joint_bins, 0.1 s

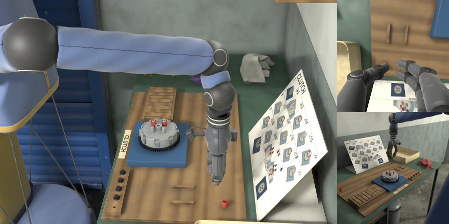R joints 119 32 -129 84 -70 27 37, 887 -307 913, -1 1 -100, -19 98 1, 18, tips 0 -21 176, 15 19 178, -15 19 178. Torso joints 556. Base. Camera 1049 -1318 1805, -23 80 -56, 96 26 -3

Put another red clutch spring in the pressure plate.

125 127 127 123 129 128 125 29 128 128 128 128 128 128 128 128 128 128 128 128 128
